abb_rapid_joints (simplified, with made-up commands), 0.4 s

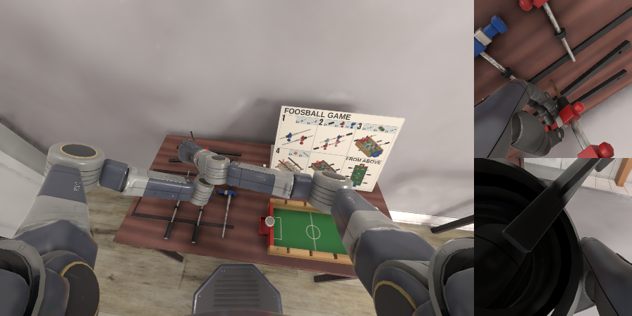R joints 2 52 -83 79 -3 -41 -8, 557 162 168, 86 -3 -51, 4 100 0, 7, tips 14 30 124, 16 61 126, 6 44 67, -9 40 60, -21 37 55. L joints 28 70 -130 91 3 -63 -69, 560 134 86, 100 0 -3, 3 -7 100, 8, tips 15 -35 123, 24 -59 125, 6 -57 124, -10 -41 59, -20 -38 54. Torso joints 648. Base. Head 0 53. Camera 109 1 701, 60 0 -80, 0 -100 0
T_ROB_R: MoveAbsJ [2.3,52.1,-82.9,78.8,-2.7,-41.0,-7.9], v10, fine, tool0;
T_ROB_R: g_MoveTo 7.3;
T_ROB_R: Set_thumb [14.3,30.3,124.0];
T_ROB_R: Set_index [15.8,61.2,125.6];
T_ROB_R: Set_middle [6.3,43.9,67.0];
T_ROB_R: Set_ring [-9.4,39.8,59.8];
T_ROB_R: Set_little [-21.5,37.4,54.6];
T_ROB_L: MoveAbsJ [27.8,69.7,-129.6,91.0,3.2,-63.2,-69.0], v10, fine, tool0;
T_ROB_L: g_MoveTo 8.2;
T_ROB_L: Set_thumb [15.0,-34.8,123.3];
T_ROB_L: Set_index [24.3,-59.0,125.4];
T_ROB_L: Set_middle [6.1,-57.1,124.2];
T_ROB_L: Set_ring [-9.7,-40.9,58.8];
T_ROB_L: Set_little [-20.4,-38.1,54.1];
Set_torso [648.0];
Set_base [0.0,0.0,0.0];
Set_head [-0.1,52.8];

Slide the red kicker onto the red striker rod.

T_ROB_R: MoveAbsJ [3.4,52.8,-84.0,85.1,-1.9,-46.6,-7.8], v80, fine, tool0;
T_ROB_R: g_MoveTo 18.1;
T_ROB_R: Set_thumb [14.4,23.2,124.0];
T_ROB_R: Set_index [14.9,69.9,125.5];
T_ROB_R: Set_middle [6.3,43.9,69.0];
T_ROB_R: Set_ring [-9.4,39.8,62.3];
T_ROB_R: Set_little [-21.5,37.9,56.6];
T_ROB_L: MoveAbsJ [27.7,69.6,-129.6,90.9,3.2,-63.2,-69.0], v10, fine, tool0;
T_ROB_L: g_MoveTo 0.0;
T_ROB_L: Set_thumb [18.0,-57.4,114.1];
T_ROB_L: Set_index [21.4,-45.9,120.0];
T_ROB_L: Set_middle [5.4,-47.7,119.6];
T_ROB_L: Set_ring [-10.0,-40.4,58.8];
T_ROB_L: Set_little [-19.8,-38.9,54.2];
Set_base [0.1,0.1,0.0];
